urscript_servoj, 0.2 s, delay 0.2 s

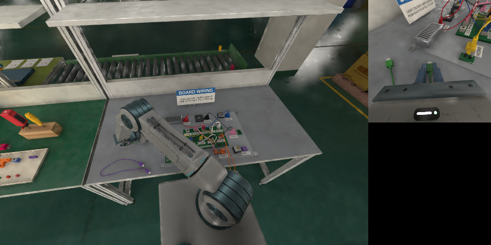R joints -40 73 10 80 110 -75 153, 549 253 20, 44 -73 -52, -85 -53 2, 16. Torso joints 598. Base. Camera -2 139 801, 60 -10 -79, -16 -99 0
servoj([-0.6990, 1.2682, 0.1784, 1.3989, 1.9167, -1.3167, 2.6697])
rq_move(217)
set_torso([0.598])
set_base([0.000, 0.000, 0.0000])

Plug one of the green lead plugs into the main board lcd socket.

servoj([-0.6353, 1.0937, 0.2225, 1.5787, 1.8912, -1.1992, 2.6308])
rq_move(254)
set_base([0.000, 0.000, -0.0001])
